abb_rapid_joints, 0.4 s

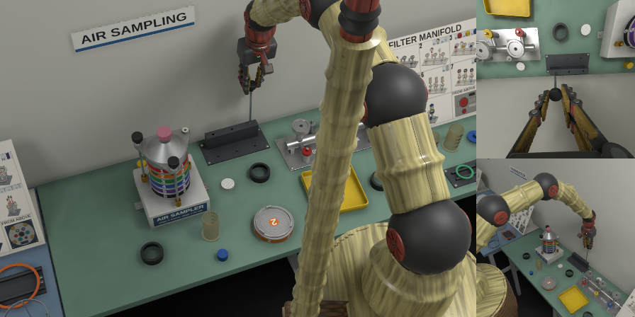R joints -19 54 19 64 1 33 -1, 768 256 228, 17 6 -98, -34 94 0, 26. Torso joints 464. Base. Camera -508 321 1500, 62 -1 -78, -2 -100 1
MoveAbsJ [-19.0,53.7,18.7,63.7,0.6,33.1,-1.1], vmax, fine, tool0;
g_MoveTo 26.2;
Set_torso [464.0];
Set_base [0.0,0.0,0.0];

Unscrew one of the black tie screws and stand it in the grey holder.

MoveAbsJ [-19.0,56.6,19.2,62.1,0.6,31.3,-1.1], vmax, fine, tool0;
g_MoveTo 17.8;
